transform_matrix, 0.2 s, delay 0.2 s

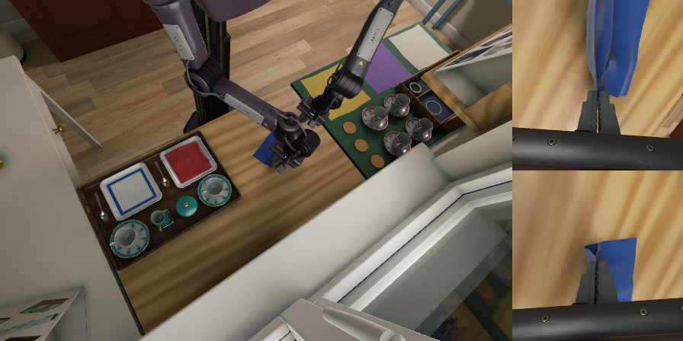R 452 -85 58, -28 -10 -96, -90 -33 30, 2. L 380 106 57, -27 -10 -96, -90 -33 29, 2. Base. Camera 630 -444 886, -21 30 -93, 62 78 12
right matrix: 0.344 -0.896 -0.280 0.452 -0.939 -0.330 -0.098 -0.085 -0.005 0.297 -0.955 0.058; gripper: 0.002
left matrix: 0.342 -0.899 -0.272 0.380 -0.940 -0.326 -0.104 0.106 0.005 0.292 -0.957 0.057; gripper: 0.002
base: 0.000 0.000 0.000

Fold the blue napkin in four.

right matrix: 0.344 -0.877 -0.335 0.475 -0.939 -0.323 -0.118 -0.076 -0.005 0.355 -0.935 0.037; gripper: 0.000
left matrix: 0.342 -0.878 -0.334 0.402 -0.940 -0.319 -0.123 0.114 0.002 0.356 -0.935 0.037; gripper: 0.000
